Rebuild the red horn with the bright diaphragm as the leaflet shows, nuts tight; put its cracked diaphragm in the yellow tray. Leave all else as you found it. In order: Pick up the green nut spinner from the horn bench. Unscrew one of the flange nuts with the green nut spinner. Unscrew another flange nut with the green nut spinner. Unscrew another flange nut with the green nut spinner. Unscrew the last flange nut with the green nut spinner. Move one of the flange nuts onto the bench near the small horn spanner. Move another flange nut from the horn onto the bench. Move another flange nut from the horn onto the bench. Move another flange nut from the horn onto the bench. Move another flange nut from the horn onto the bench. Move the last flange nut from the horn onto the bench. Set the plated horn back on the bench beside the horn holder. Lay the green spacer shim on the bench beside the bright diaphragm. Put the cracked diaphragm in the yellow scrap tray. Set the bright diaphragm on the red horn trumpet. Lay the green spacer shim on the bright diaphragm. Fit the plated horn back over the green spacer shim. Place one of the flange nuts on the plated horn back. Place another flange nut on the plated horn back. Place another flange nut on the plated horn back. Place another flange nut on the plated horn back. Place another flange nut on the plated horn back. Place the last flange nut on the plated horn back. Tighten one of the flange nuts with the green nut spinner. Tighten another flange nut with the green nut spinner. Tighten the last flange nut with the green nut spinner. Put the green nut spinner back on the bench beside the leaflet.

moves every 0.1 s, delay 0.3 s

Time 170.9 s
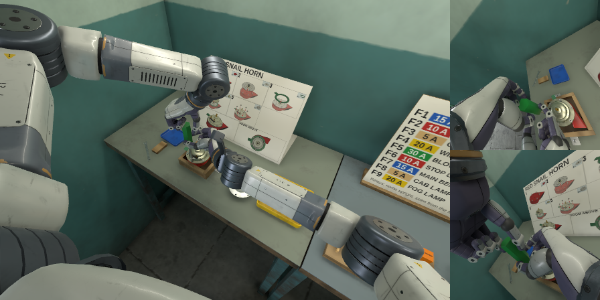C548 R471617372411531533534500594011t515528624i516564625m507544566r490541558l479541553e569598281 L470606372500600500591500460024t515480624i515426625m506457574r490460566l478461560e421532336 E524548

L500500500500555500500
Rm500501499r499501499 L500500501501554499500
L500500501500552499500
L500500500500550499500
L500500500500546499500e478507477
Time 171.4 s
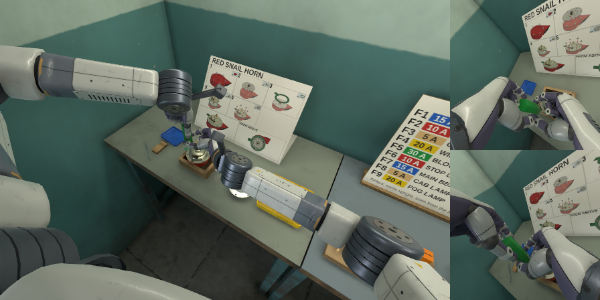C548 R472617371411531533534500594011t515528624i516564625m507544564r490542557l478541551e570598281 L470606372499600500517500401024t515480624i515426625m506457574r490460566l478461560e400535325 E524548

L500500500500542499500
L500500501500539499500
L500500501500538500500
L499500501500537500500
L500500501500537500500
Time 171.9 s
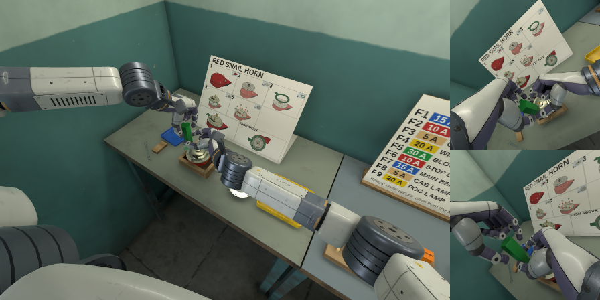C547 R472617371411531533534500594012t515528624i516564625m507545563r490542556l478541551e570598281 L471606372500600500439500421024t515480624i515426625m506457574r490460566l478461560e386541312 E524548

L500500500500540500500
L501500500500542500500
L501500500499545499500
L501500499499550499500
L500500499500554500500e535498530
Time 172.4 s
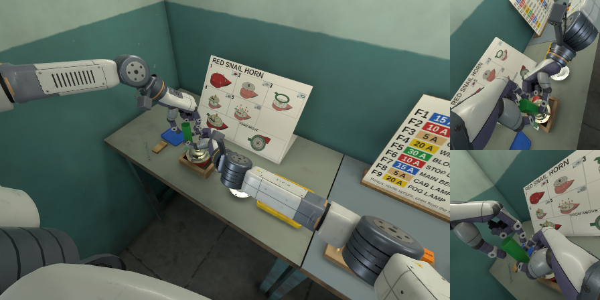C548 R472617372411531533534500594012t515528624i516564625m507545563r490542556l478541551e570598281 L470606372499600500403499477024t515480624i515426625m506457574r490460566l478461560e387542314 E524548

L500500500500555500500
L500499500500556500500
L500500499500556500500e544500527
L500500500500556501500
L500500500500556501500e543495519
